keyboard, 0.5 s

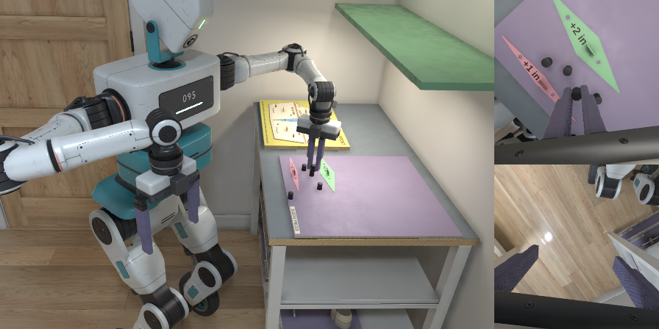R -151 629 768, 0 100 0, 62 0 79, 128. L 242 727 1245, 0 100 0, 90 0 -44, 15. Base. Camera 795, 1 51 86, 100 -3 0

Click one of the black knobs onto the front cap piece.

L> d19 r17 w90 x15
